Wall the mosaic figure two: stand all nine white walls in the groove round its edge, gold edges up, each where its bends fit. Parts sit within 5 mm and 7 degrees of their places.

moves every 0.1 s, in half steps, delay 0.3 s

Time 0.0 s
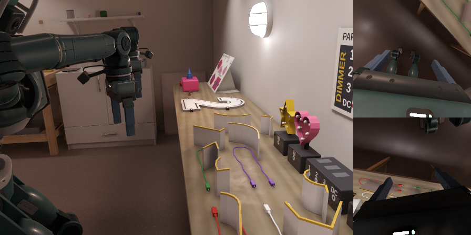C516 R460559437499600499456501590110e422507373 L456555531500600500545500410110e400513580

hold
R504500497500502500500
R512502491501508498500
R528508479502520496500e501536487
R544516465503532495500e504560484
R557526454505542496500e506576485
R559536450504550497500e509588489
R557546454503552499500e513594498
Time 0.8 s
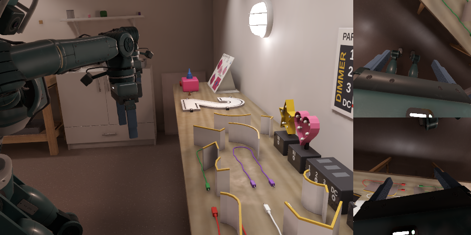C516 R465560434501600500466500594110e422510372 L455555531500600500545500410110e400513580

R552554460499550502500e518592505
R541556470498546504500e519586515
R532550483498538504500e521572521
R522542489497526505500e515552518
R512522495496514503500e511530513
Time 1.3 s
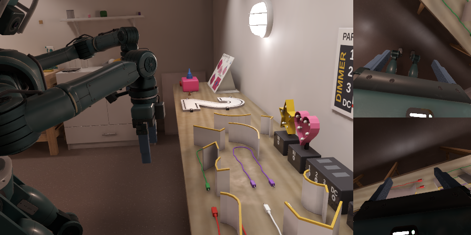C516 R479571422502600502510498599110e425533370 L456555531500600500545500410110e400513580

Re504510505
R500502500500502500500
hold
R500500500
hold
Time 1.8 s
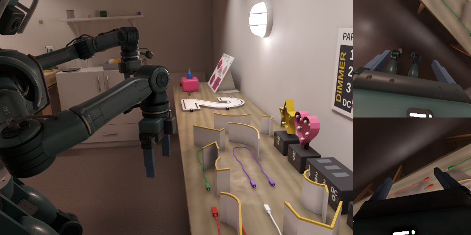C516 R483578420500600500527500596110e429545374 L456555531500600500545500410110e400513580

B505497498
B514491495
B524485492
B533479489
B540473486
B546469484
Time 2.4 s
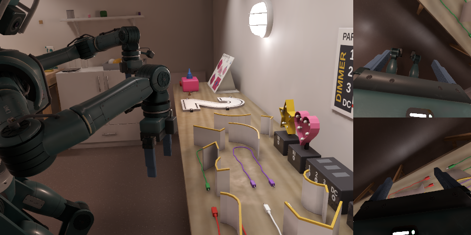C516 R485578419500600500528500596110e431545373 L458555530501600500544500410110e404513579

B551466482
B554465481
B554464481
B554464481
B551466482
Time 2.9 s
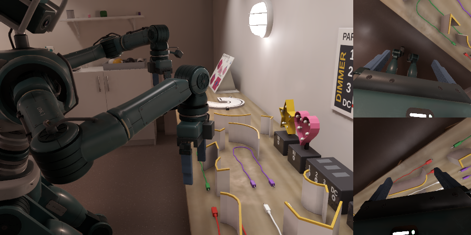C516 R508578408500600500533500594110e451545365 L487555520500600500539500408110e435513572

B547470484
B540474486
B533478488
B525483491
B516490495
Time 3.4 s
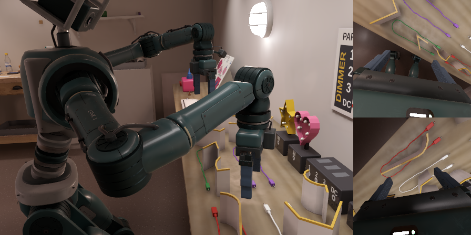C516 R537579392500600500540500592110e476545353 L523556505500600500533500405110e475513561

hold
hold
hold
hold
hold
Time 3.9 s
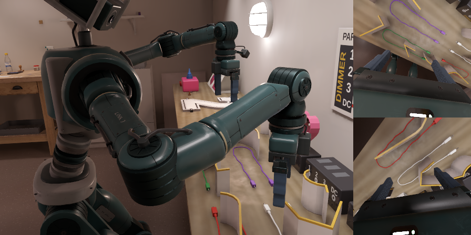C516 R548579385499600500542500591110e487545348 L538556499500600500530500405110e491513556

hold
hold
R522510498500506500460 L497510480500500500460
R547522498500512500460e533526523 L494522458500502500460
R569538499500520500460e546526532 L489538428500504500460
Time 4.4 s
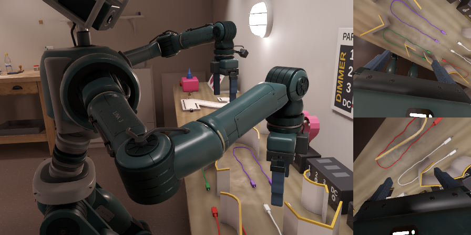C516 R548579386500600500542500591110e486545348 L537555499500600500530500405110e491513556

R578550500498526499460e550518534 L486548405500506500460
R557556500498522499460 L484554393500510500460
R529552498498514499460 L484556388500510500460
R510532499501508498460 L482560387498508499460
R503512499501502498460 L484566393498508499460e510530412
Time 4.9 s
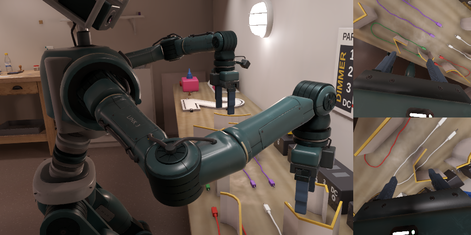C516 R562587385499600500556500583079e495551355 L535564482500600500527500404076e494516547

R500500500500500500460 L487576408498510499462e505536421
L489582428500508500500e499542436
L494574458
L496556482498502499500
L500528496498502499500
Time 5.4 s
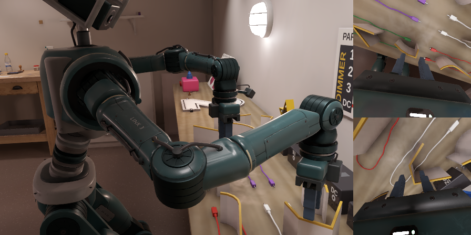C516 R565593385500600500560500580034e497553356 L531583454500600500518500402031e498524523

L500508500
hold
hold
R499516497 L502516501500498500500
R498532495 L502532501
R498546495 L500546500
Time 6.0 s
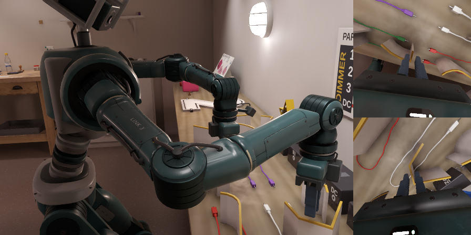C516 R565593385500600500560500580016e497553356 L530593450500600500516500401016e498531517

R499552497 L500552500
R499546502 L500546500
R499534502501500498490 L500534500500500500491
R500518500 L500518500
hold
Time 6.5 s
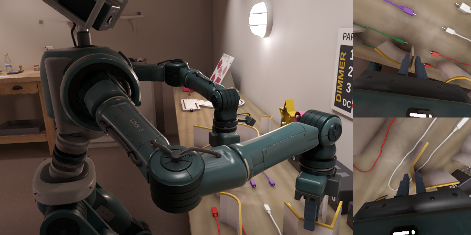C516 R564602384499600500560500580016e496555356 L530602450500600500517500402016e498536517

hold
R500496500 L501496498
R500478500 L500478500e503480499
R500452500 L500450500
R500418500 L502416501
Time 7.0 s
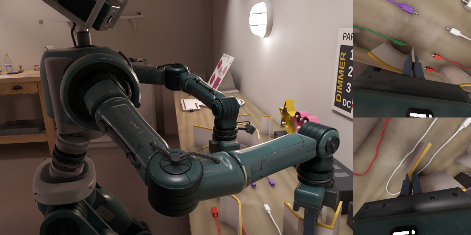C516 R564606385500600500560500580005e495556356 L530606450500600500517500402005e498539516

R499394502 L502392501
R498388504 L502390505
R493400512500504500500e518462501 L504406514500506500500e499448513
R475430541500516500500e509456496 L511434538500528500500e500462530
R456458572500530500500e505468496 L520462563500550500500e501482556
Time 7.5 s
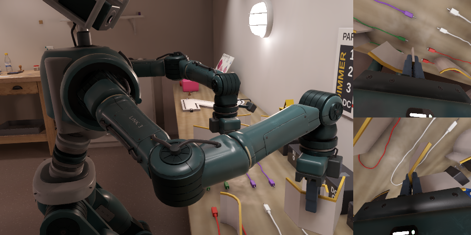C516 R564587385501600500560499580005e496551355 L531586450500600500517500402005e498530518

R446480589501544503500e504482500 L526482581499564502500e500496566
R443494594502558501500e512494507 L527494588500574500500e500502571
R441500595502564501500e517502511 L526498590500578500500e496504569
R441500595502564501500e523502517 L527500588500578500500e492502564
R441500595502564501500e529498523 L529500589500578500500
